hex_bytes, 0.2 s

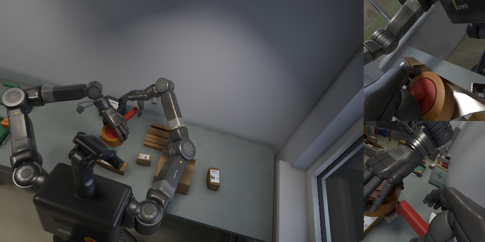R -70 1115 923, -23 95 -20, -96 -19 21, 77, tips 15 1 125, 21 93 125, 4 93 125, -12 94 121, -27 94 108. L -133 1143 805, 6 100 -5, -81 8 59, 96, tips 1 17 119, 22 -108 121, 3 -107 123, -16 -98 121, -33 -87 110. Base. Camera 1387, 13 77 62, 99 -16 0

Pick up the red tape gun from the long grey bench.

80C8037FE80080080031580080080080080080080080080080080080080080080080A7FD7FC800800800061800800800800800800800800800800800800800800800800800800
